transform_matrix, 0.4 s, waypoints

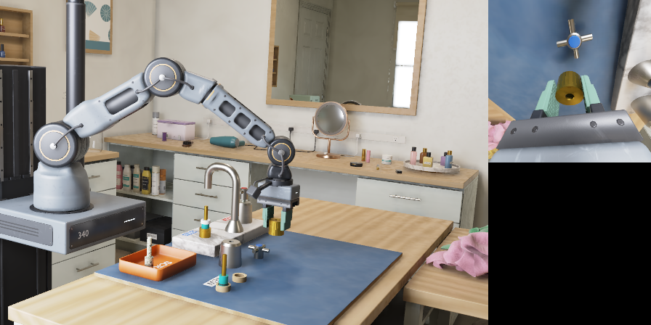R 554 252 91, 0 0 -100, -100 3 0, 38. Base. Camera 1169 -1075 470, -47 87 -15, 87 48 5
matrix: -0.027 -1.000 0.004 0.554 -1.000 0.027 0.000 0.252 0.000 -0.004 -1.000 0.091; gripper: 0.038
base: 0.000 0.000 0.000

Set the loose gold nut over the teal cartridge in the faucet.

matrix: 0.402 -0.916 0.007 0.535 -0.916 -0.402 -0.002 0.262 0.005 -0.006 -1.000 0.146; gripper: 0.000
